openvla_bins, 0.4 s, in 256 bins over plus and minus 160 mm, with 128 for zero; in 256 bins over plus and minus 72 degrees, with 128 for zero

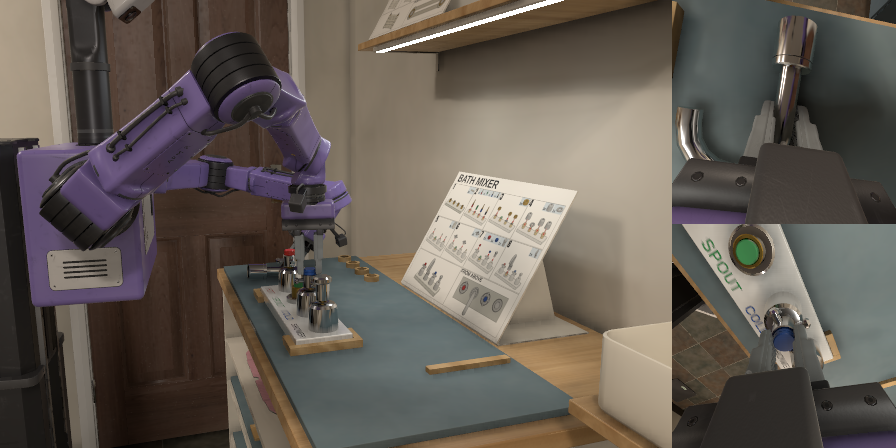R -49 79 1110, 2 98 17, 100 -2 3, 22. L -120 110 1461, -54 84 -1, -28 -16 95, 22. Base. Camera 395, -1 -98 -17

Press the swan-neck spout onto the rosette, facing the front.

127 123 127 128 128 128 1 128 127 128 128 128 128 1 128 128 128
